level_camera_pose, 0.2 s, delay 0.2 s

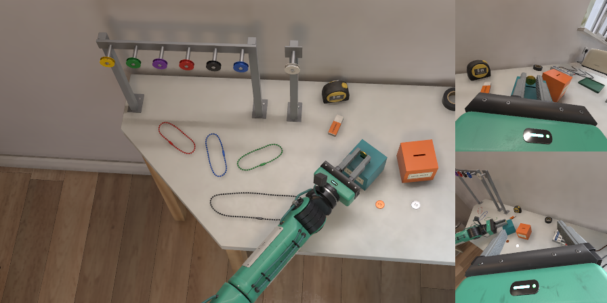R 513 1310 517, -41 40 82, 88 -6 47, 110. L 192 1569 689, 68 -1 73, 73 -1 -68, 22. Camera 1672, -8 91 41, 100 9 0
R628828379459540582588494547110 L548892422568499573573499432022

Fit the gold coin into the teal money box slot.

L549893422568499573573499432000
